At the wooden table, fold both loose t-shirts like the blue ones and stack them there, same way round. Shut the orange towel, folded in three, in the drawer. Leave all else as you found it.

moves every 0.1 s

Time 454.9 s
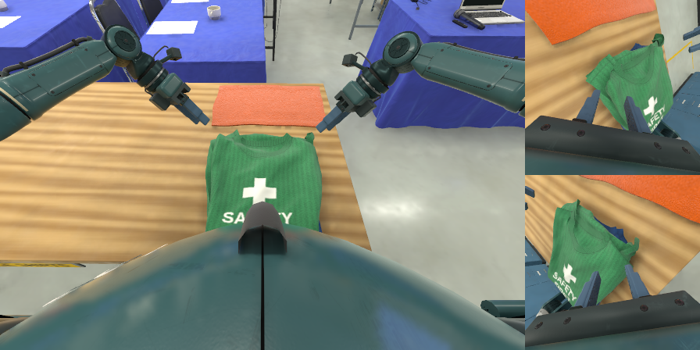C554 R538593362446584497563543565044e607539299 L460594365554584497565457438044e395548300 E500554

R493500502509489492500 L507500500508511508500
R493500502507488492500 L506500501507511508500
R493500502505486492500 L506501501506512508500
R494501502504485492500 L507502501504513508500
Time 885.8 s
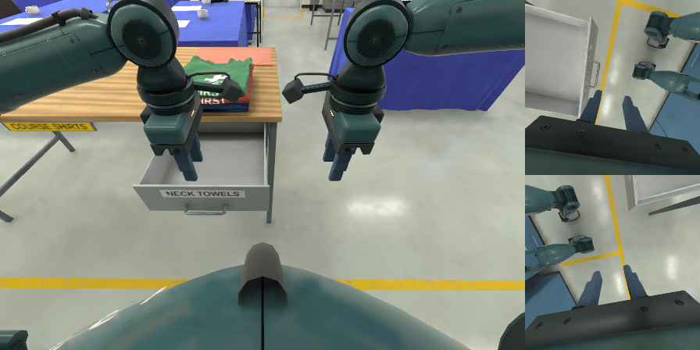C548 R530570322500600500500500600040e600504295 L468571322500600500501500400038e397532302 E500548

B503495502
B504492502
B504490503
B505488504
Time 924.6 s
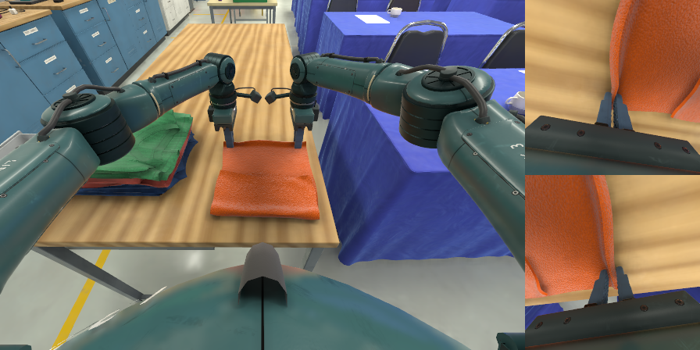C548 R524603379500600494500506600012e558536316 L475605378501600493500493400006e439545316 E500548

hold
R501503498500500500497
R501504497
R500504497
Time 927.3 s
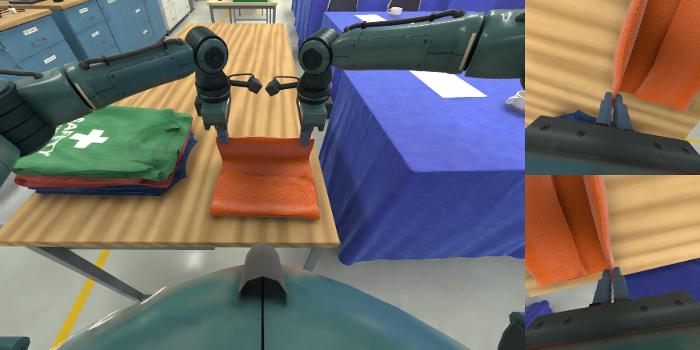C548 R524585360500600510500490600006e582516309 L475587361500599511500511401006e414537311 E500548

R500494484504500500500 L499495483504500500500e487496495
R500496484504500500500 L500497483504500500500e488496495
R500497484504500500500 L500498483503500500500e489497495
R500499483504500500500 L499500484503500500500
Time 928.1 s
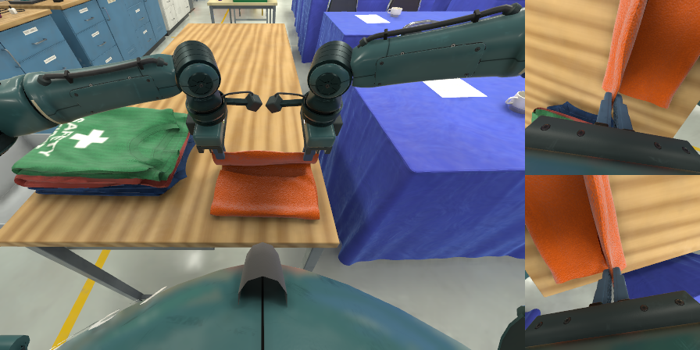C548 R524584346500597522500478597006e591511304 L475586346499597523500523403006e405537307 E500548

R500504484504500500500e504494495 L499505484504500500500
R500505484504500500500 L500506484504500500500
R500505484504500500500 L500506484504500500500
R500506485504500500500 L500507485504500500500
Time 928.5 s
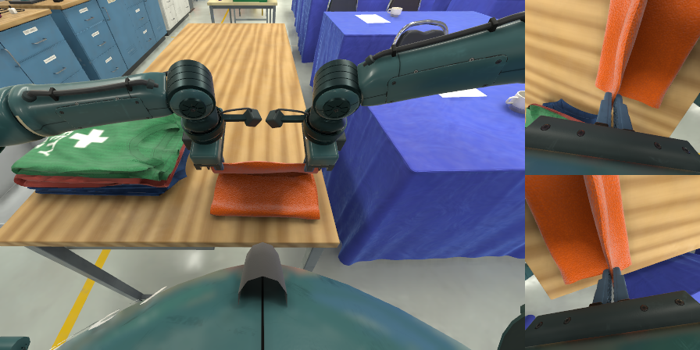C548 R524586339500596528500472596006e593509302 L475588340500596529500529404006e402538305 E500548

R500507485504500500500 L499508485504500500500
R500508485504500500500 L499508485504500501500
R500508485504500500500 L500509486504500501500
R501509486504500500500 L500510487504500500500
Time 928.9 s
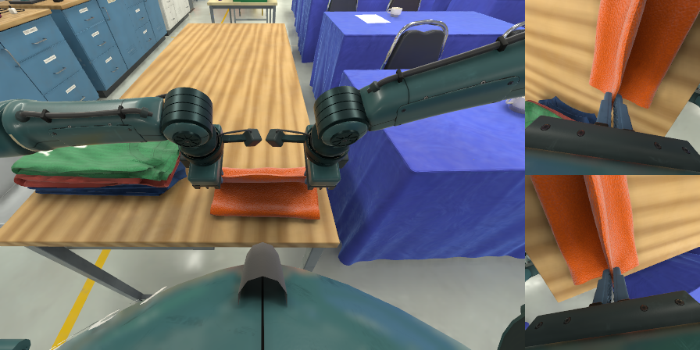C548 R524589332500594534500466594006e593509302 L475592333499594535500535406006e400540304 E500548

R500510487505500500500 L499510487504500500500
R500511488505500500500 L499511488505500500500
R500511489504500500500 L500512490504500500500
R500507493 L500508493502500500500
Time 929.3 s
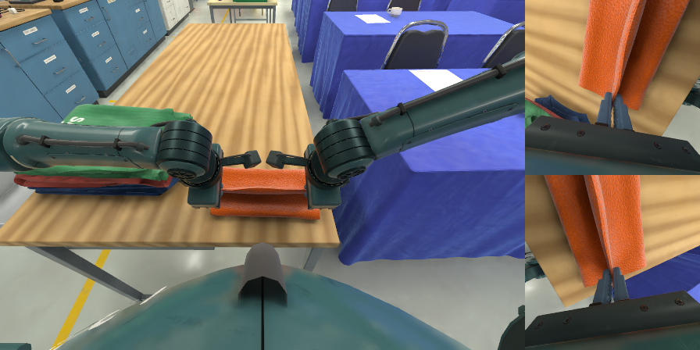C548 R524594327499592540500460592006e593511303 L475596328500591541500541409006e399543303 E500548

R500503498501500499500
hold
hold
hold
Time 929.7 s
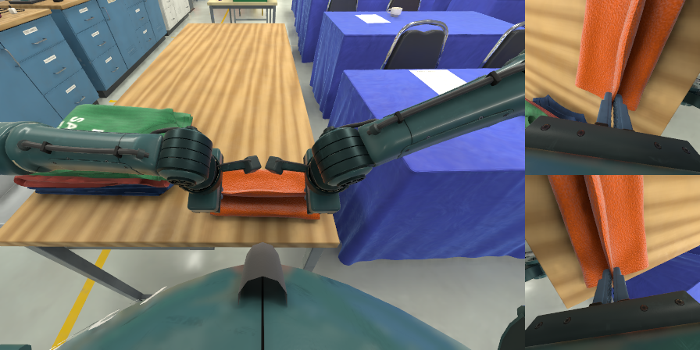C548 R524595326500591542500458591006e592512303 L475597327500591542500542409006e399543303 E500548

R501502498498500500500 L500501498498500500500
R501503495495500500500 L500503496496500500500
R500504494494500500500 L500504496495500500500e500497500
R500504495495500500500 L500504495495500500500
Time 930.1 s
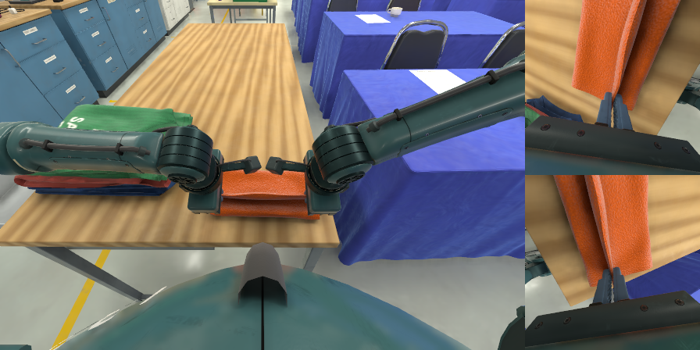C548 R524596325500593537500463593006e592512303 L475598326500592538500538408006e399543303 E500548

L500502497497500500495
R501502499
hold
hold
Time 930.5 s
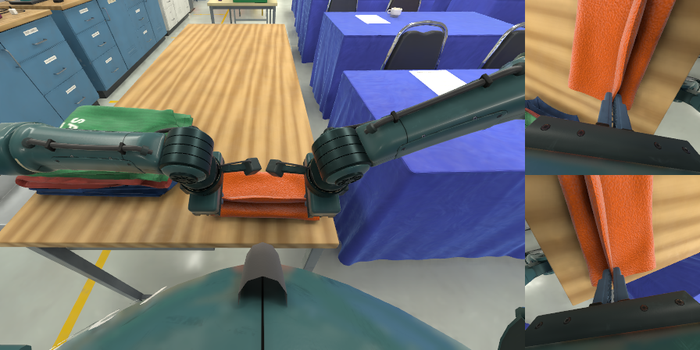C548 R524598324500594534500466594006e592513304 L475600325500594535500535406004e399544303 E500548

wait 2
R500500499499500500506 L499500499499500500510
R500500497498500500508 L499500497
R500499497498500500500 L499500497498500501500
R499499497498500500507 L500500497498500501517
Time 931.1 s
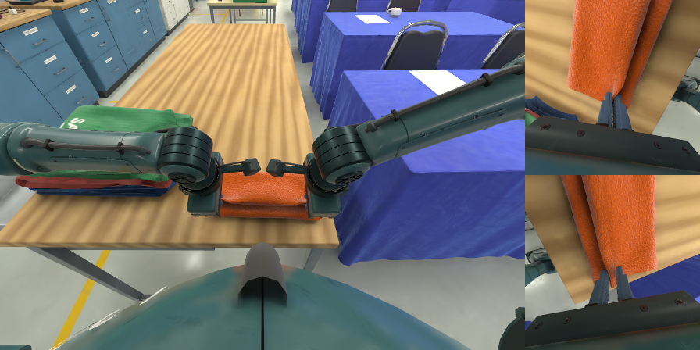C548 R524598323500595532500468595014e593513304 L475600324500594533500533406004e399544303 E500548

R499500497 L500500497498500500500
R499500497498500500507 L500500497498500500516
R500500497 L500500497498500500500
R500500498499500500500 L500499497498500500500
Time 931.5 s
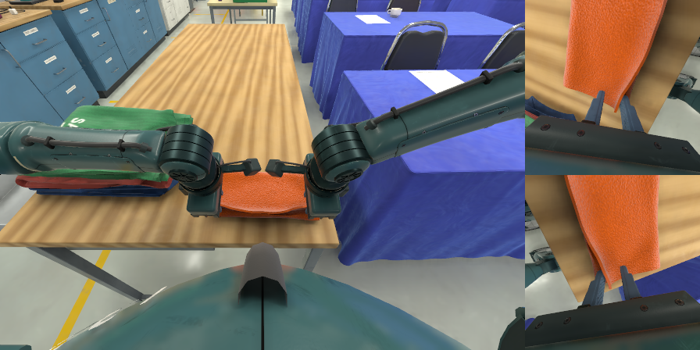C548 R524598321500595530500470595028e593513303 L475600322500595530500530405028e399544303 E500548

hold
hold
hold
R500498492495500500503 L501499493496500500503
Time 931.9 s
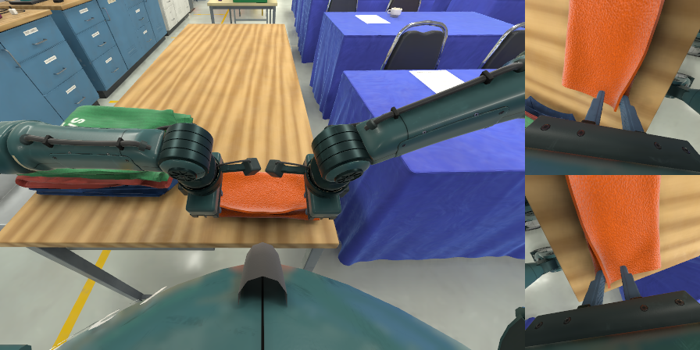C548 R524598321500596529500471596028e593513303 L475600322500596529500529404029e399544303 E500548

R500497486491501500507 L501498486492500500506
R500496486490501500500 L501496486490500499500
R500495489491500500504 L500494490490500499505
R500492493492500500500 L500493493492500500500
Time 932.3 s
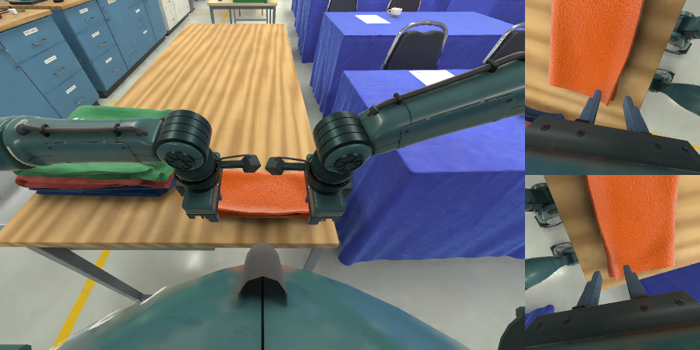C548 R524595315500599515500485599039e594513303 L475597316500599515500515401039e399543303 E500548

R500490496493500500505e501494496 L500491495494500500505
R500489497494500500500 L500488496495500500500
R499488498495500500500 L500487497495500500500
R500492499 L500492499
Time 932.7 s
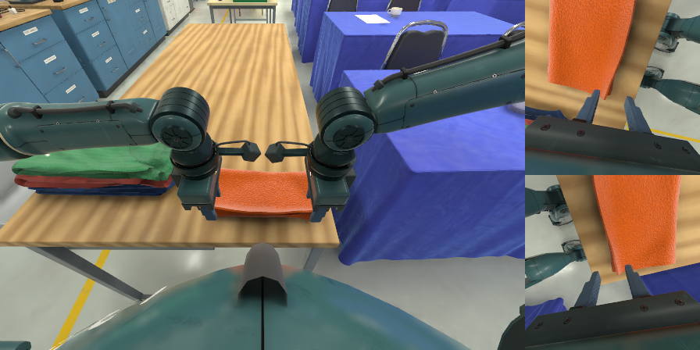C548 R524590314500600507500493600044e595510301 L475592315500600508500508400044e400541303 E500548

hold
R500500500
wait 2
R497503503501500500500 L503503505
R494505506502500500503 L506505510501500500503
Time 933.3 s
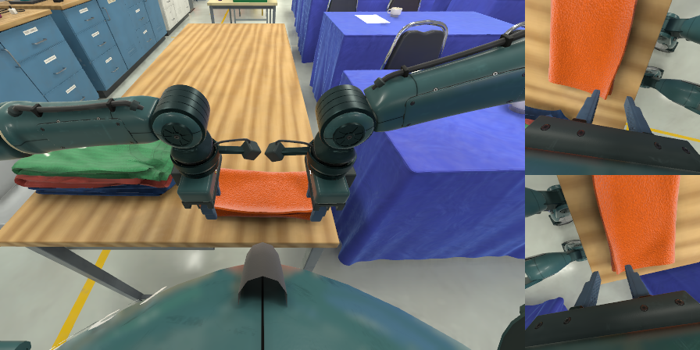C548 R523590315500600507500493600044e594510302 L475592316500600507500507400044e400541304 E500548

R494507507502500500500 L507507510502500500500
R496508506502500500500 L506507508
R497509503 L503508505501500500500
R498509502 L502509504
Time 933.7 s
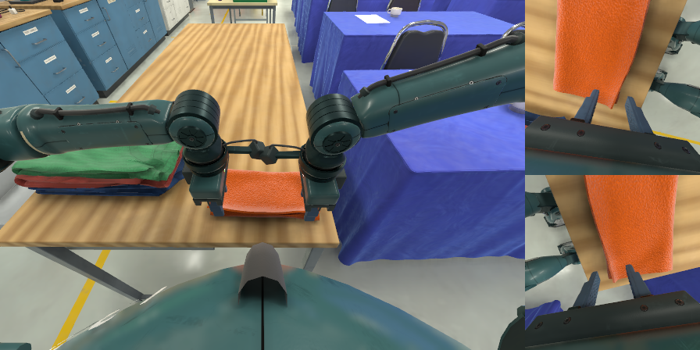C548 R522593317500600510500490600047e591512304 L478595319500600509500509400047e402542305 E500548

R498510501 L502511502
R499512501 L501512501
R500513501 L500512501
R500513500 L500512501
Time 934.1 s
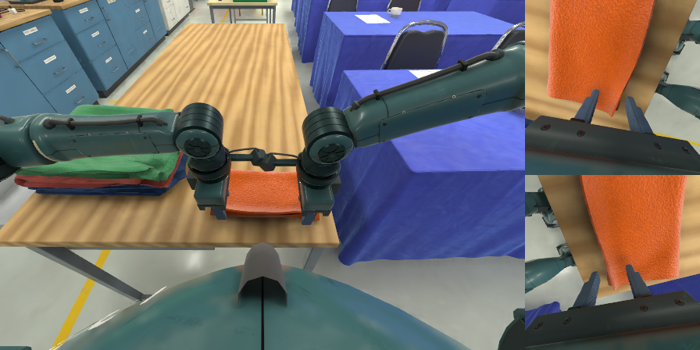C548 R521599317500600510501490600047e590515305 L478601320500600510500510400047e403545305 E500548

R499508500 L501508500
hold
R500500500 L500500500
hold
hold
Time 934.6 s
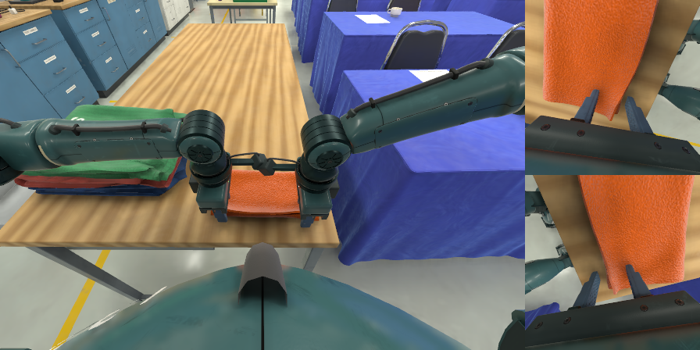C548 R521601317500600510500490600047e590516306 L478603320500600510500510400047e403546305 E500548

hold
L500501500
L500502500
hold
L500501501
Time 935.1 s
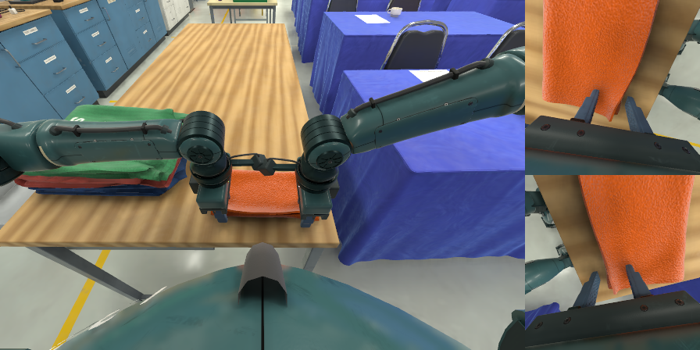C548 R521601317500600510500490600047e590516306 L478603320500600510500510400047e403546305 E500548

L500502501
hold
hold
L500501500500500500495
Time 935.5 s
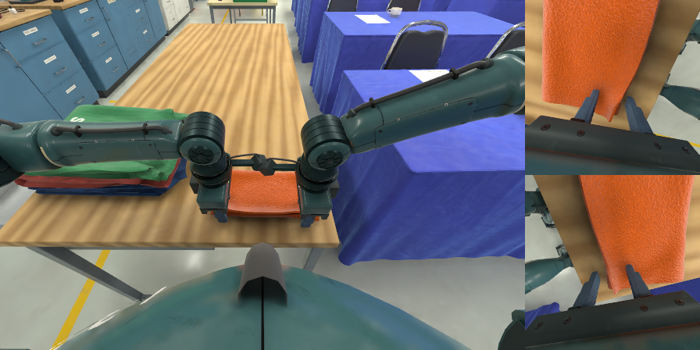C548 R521601317500600510500490600047e590516306 L478603320500600510500510400047e403547305 E500548

L500502502
L500502502500500500493
L500501503
L500501502500500500494
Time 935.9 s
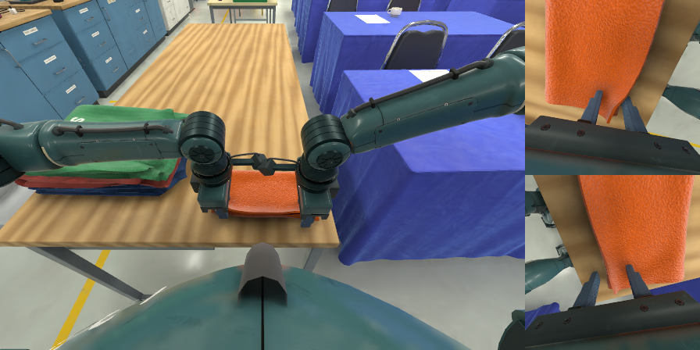C548 R521601317500600510500490600047e590516306 L478604321500599510500510401032e403547305 E500548

L500502503
L500502503499500500493
hold
L499502502500500500494
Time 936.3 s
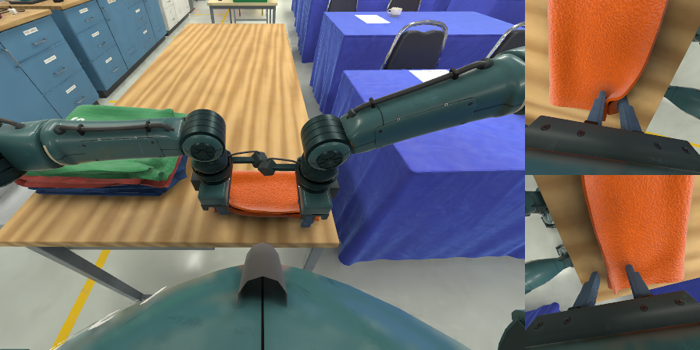C548 R521601317500600510500490600047e590516306 L478604322500600510500510400024e403547305 E500548

L499502503
L499502503500500500493
L500502504
L500502503499500501495
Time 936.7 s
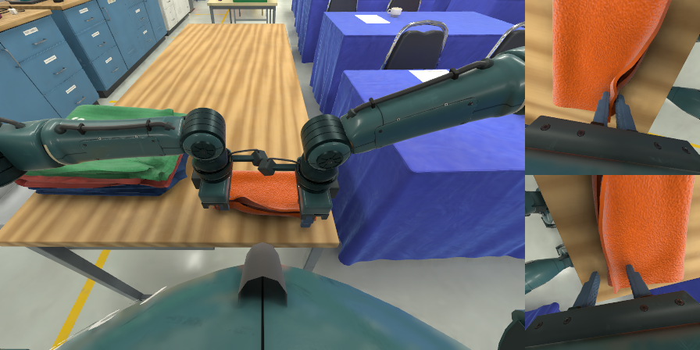C548 R521601317500600510500490600047e590516306 L478604324500599510500510401010e404547305 E500548

L499502503
L499502503500500500495
L499502504500500500495
hold
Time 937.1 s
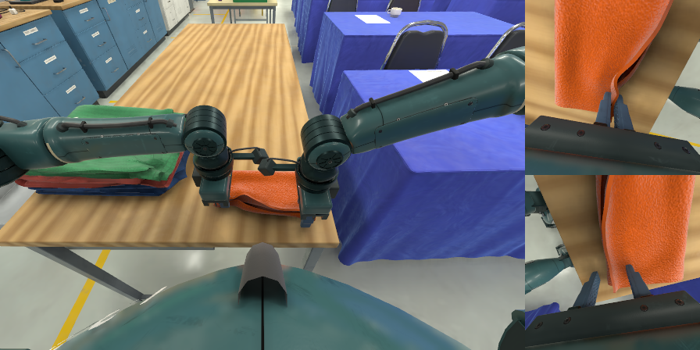C548 R521601317500600510500490600047e590516306 L478604325500600510500510400008e404546306 E500548

L499502502
hold
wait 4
R500502500
hold
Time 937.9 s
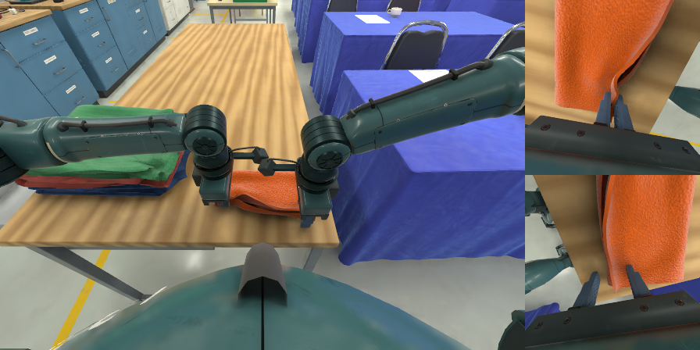C548 R521601317500600510500490600047e590516306 L478603325500600510500510400008e404546306 E500548

R500503501
R500503501
R500503500
R500503500
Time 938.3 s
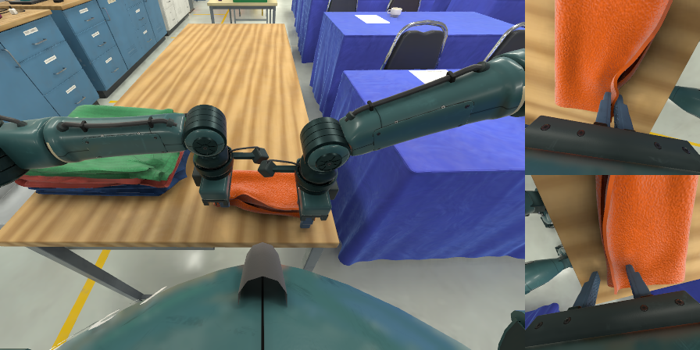C548 R521602318500600510500490600047e589517306 L478603325500600510500510400008e404546306 E500548

R500503500500500500500
R500502501500500500495
R500502502
R501502503500500500493
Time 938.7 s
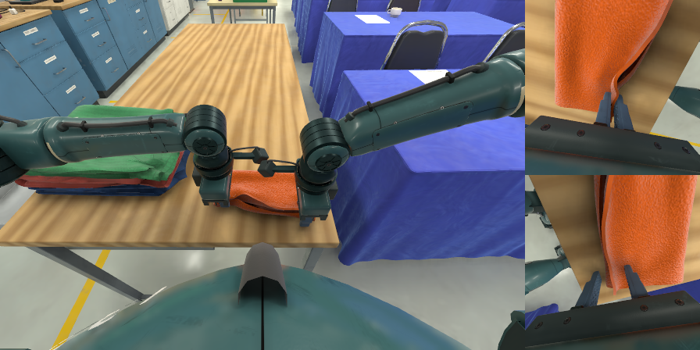C548 R521602318500599510500490599042e589517306 L478604325500600510500510400008e404546306 E500548

R501502503
R501503503499500500494
R500503503
R500502502499500500494
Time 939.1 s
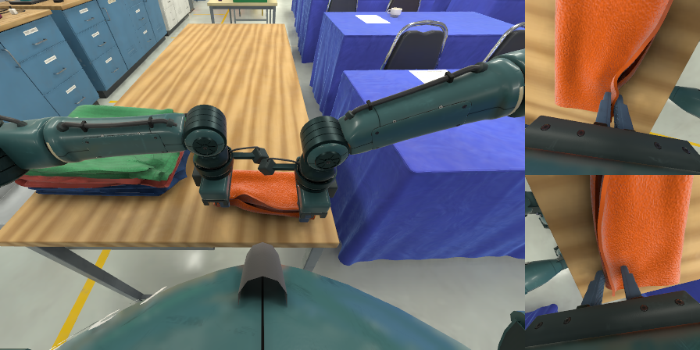C548 R521602319500599511500489599027e590517307 L478603325500600510500510400008e404546306 E500548

R501502503 L499502501
R501503503499500500493
R501503504
R500503503499500500493
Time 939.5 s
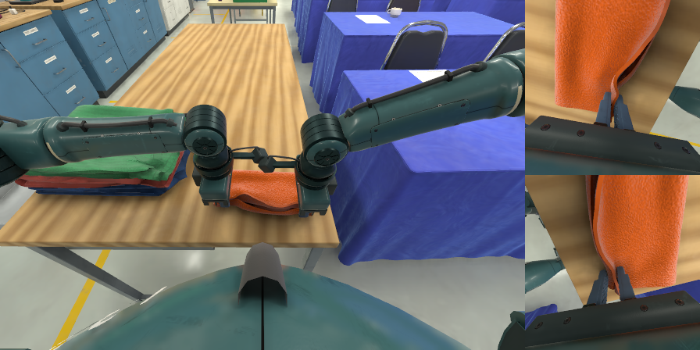C548 R521602321499599511500489599015e590517306 L478603325500600510500510400008e404546306 E500548

R500503503
R500503503500500499496
R501503504
R501503504499500500495
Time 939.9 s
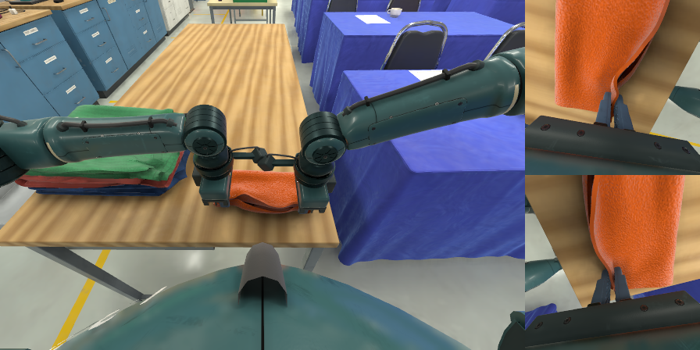C548 R521602322500599511500489599008e589517307 L478603325500600510500510400008e404546306 E500548

R501503504499500500495
R500503503
R500503502500501500500
hold
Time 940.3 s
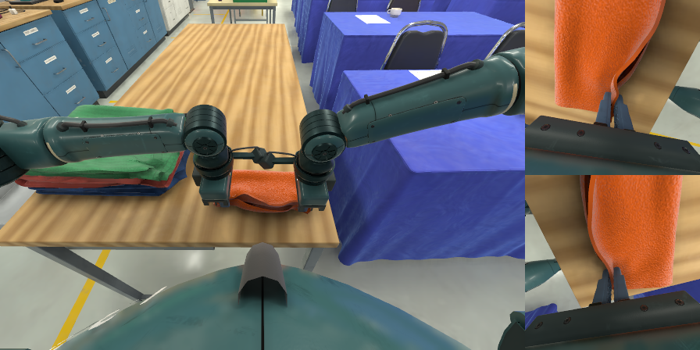C548 R521602323500599510500490599007e589517307 L478603325500600510500510400008e404546306 E500548

R501502501
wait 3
R501498501 L499498501
R501494502500499499500 L499493501501500500500
R501492502 L499491501
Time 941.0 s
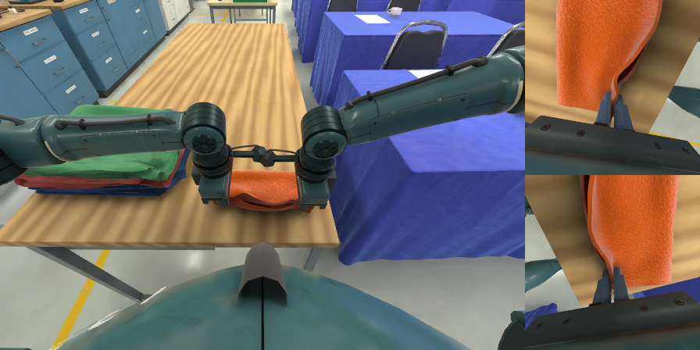C548 R521600323500599510500490599006e590517306 L478602325500599510500510401007e404546305 E500548

R500491501 L499490501
R500490502 L500490501
R500489502499500500500 L500490501
R500489502 L500490502499500500500
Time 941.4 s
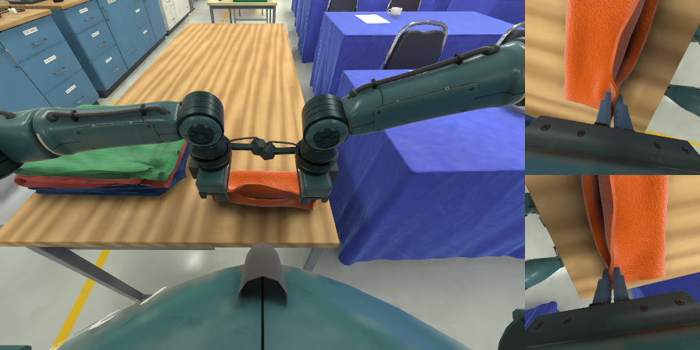C548 R521596323500600510499490600006e590515305 L478598325500599511500511401007e404544306 E500548

R500490502 L500490502
R500490502 L500490503
R500491503499500500500 L500490503
R500495502 L500494501499500500500
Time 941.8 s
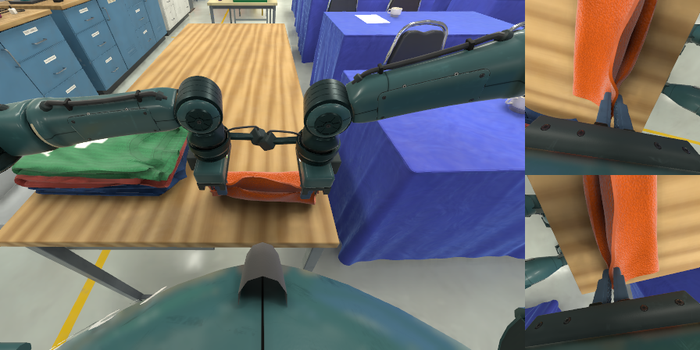C548 R521591324500600509499491600006e591513304 L478593327500600510500510400007e404542306 E500548

hold
L500500500
hold
hold
R501492503499501500500 L500493503
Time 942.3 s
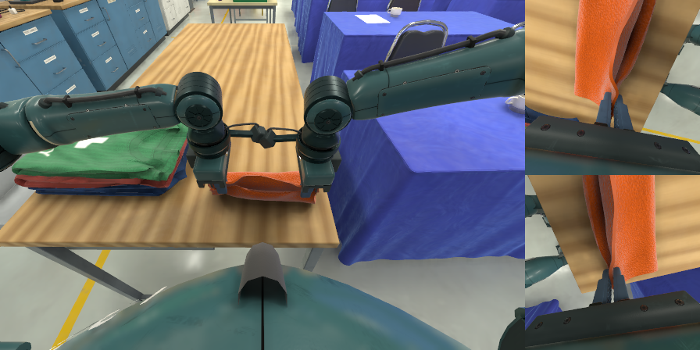C548 R521591325500600509499491600006e591513304 L478593327500600509500509400007e404541306 E500548

R501484507 L499485506499500500500
R501481508498501500500 L499482506498500500500
R500482507e499492497 L500483506498500501500
R500482507498500500500e498491497 L500482506498500501500
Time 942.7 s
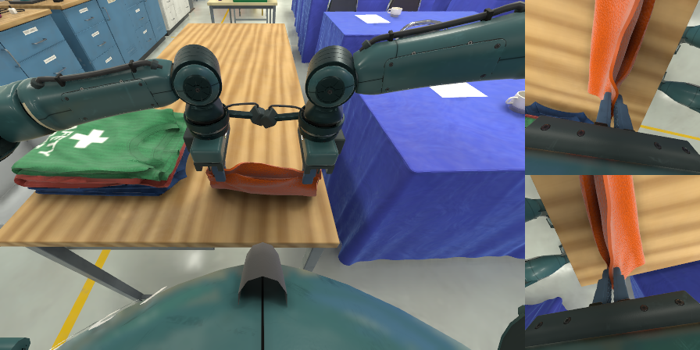C548 R521583328500600506501494600006e592510303 L478586329500600506500506400007e405538307 E500548

R500482506497500500500 L500481506498500500500
R500481506497500500500 L499481506497500500500
R500481506497500500500 L500481505497500500500
R501481505 L500481504498500500500
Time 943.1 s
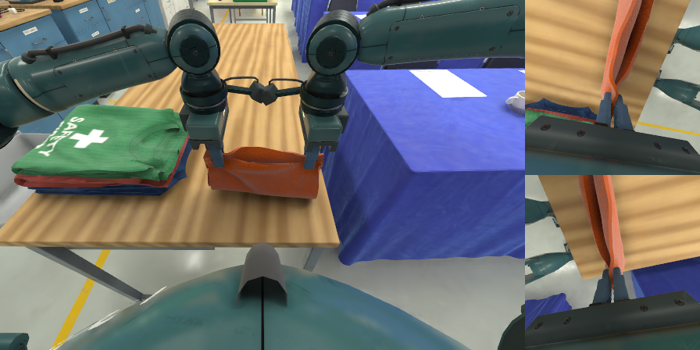C548 R521574331500600502500498600006e591508302 L478576332500600502500502400007e407534308 E500548

R500481504498500499500 L500481504498500500500
R500481503 L500481503e504487501
R500481502499500500500 L500481502e502480499
R500480501 L500480501e502477498
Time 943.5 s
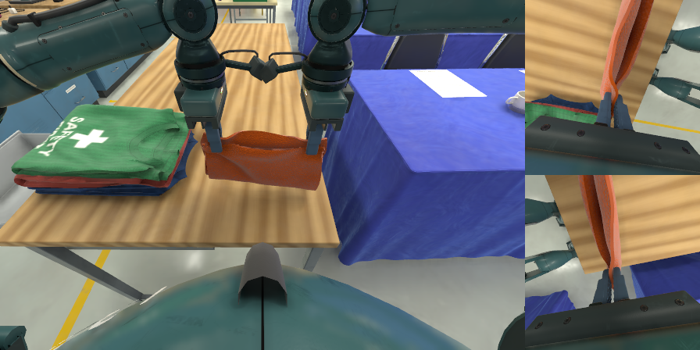C548 R521565332500600500500500600006e590505301 L478568333500600501500501400007e408528308 E500548

R500481501 L500481500e501484498
R500489501 L499489500e500494499
R500497500 L499497500499500500500e501497500
L500500500e500499500
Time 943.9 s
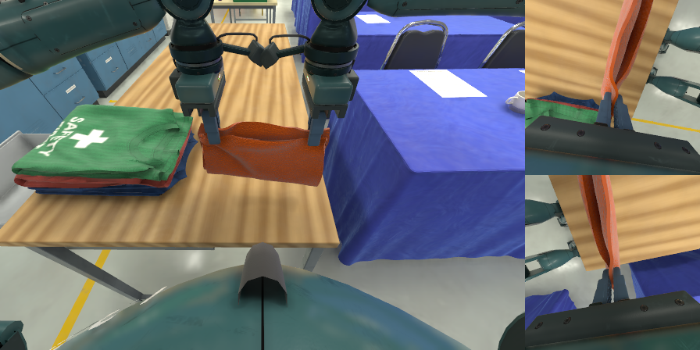C548 R521561332500600500500500600006e590503300 L478563333500600500500500400007e408524307 E500548

hold
hold
hold
hold
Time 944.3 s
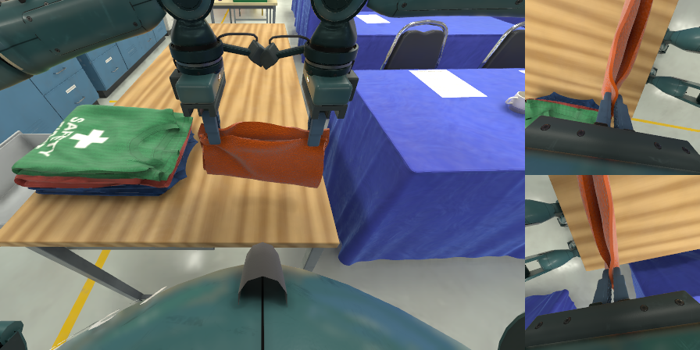C548 R521561332500600500500500600006e590503300 L478564333500600500500500400007e408524307 E500548

hold
hold
hold
hold
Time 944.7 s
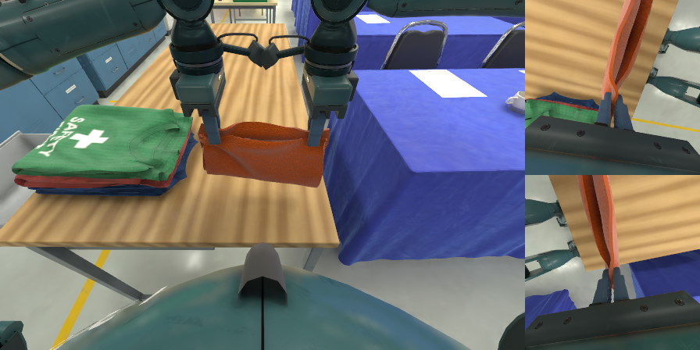C548 R521561332500600500500500600006e590503300 L478564333500600500500500400007e409524307 E500548

hold
hold
hold
hold
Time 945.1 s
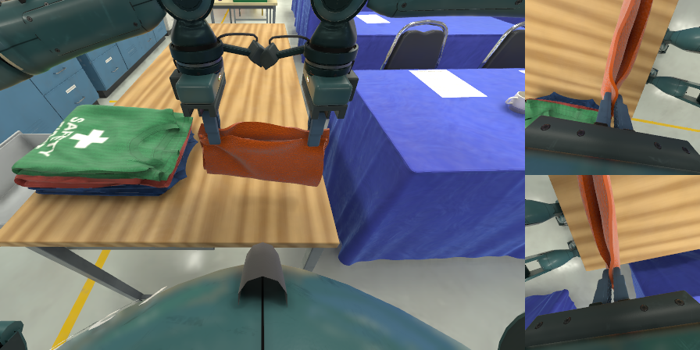C548 R521561332500600500500500600006e590503300 L478564333500600500500500400007e409524307 E500548

B498501499
B492505493
B482511484
B471518476
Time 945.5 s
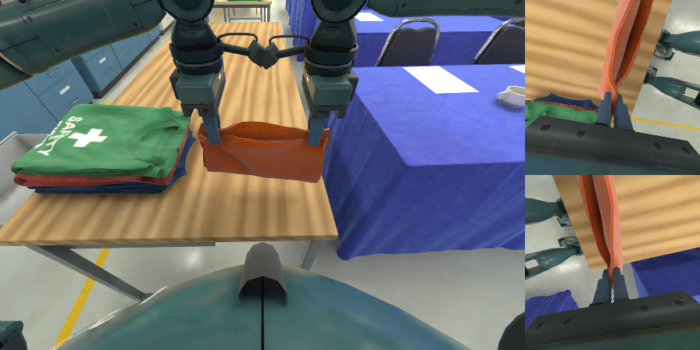C548 R521562332500600500500500600006e590503300 L478564333500600500500500400007e408524307 E500548

B462524468
B455529462
B451533458
B448535455
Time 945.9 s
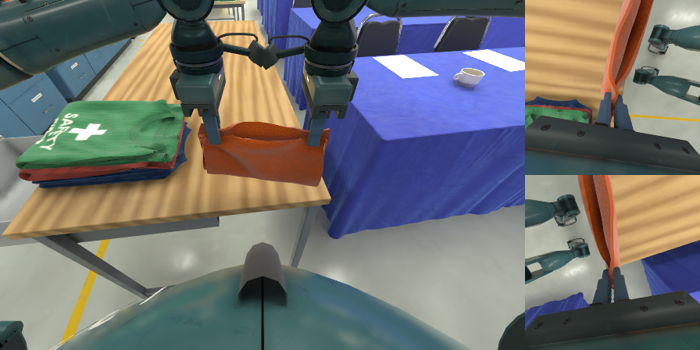C548 R521561332500600500500500600006e590503305 L478564333500600500500500400007e409524309 E500548

B448535454
B449533456
B453530460
B459527465
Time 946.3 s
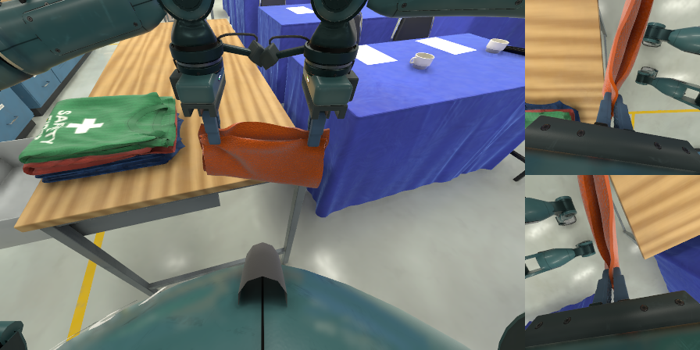C548 R521561332500600500500500600006e590503304 L478563333500600500501500400007e409524309 E500548

B467522471
B476515479
R501501501500501500500 B487508488
B496503496
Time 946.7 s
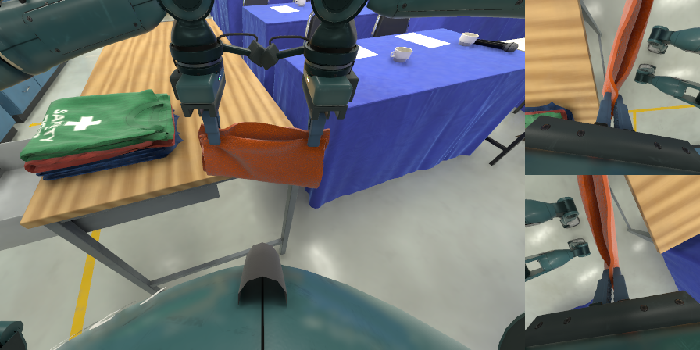C548 R521561332500600500500500600006e590503301 L478563333500600500501500400007e409524308 E500548

B499501499
B497503498
R500499499 B494506496
B492508494
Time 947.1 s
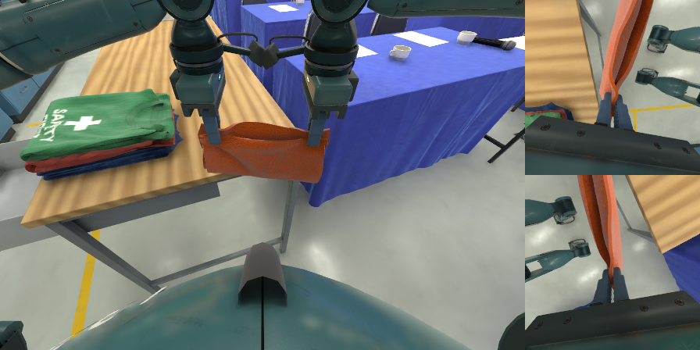C548 R521561332500600500501500600006e590503301 L478564333500600500501500400007e409524308 E500548

B491510492
B489512490
B487514489
B485516488
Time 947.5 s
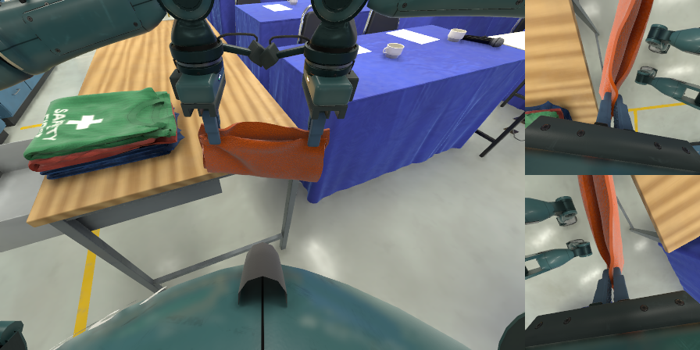C548 R521561332500600500501500600006e591503302 L478564333500600500501500400007e409524308 E500548

B483518486
B482520485
B480522483
B479523482
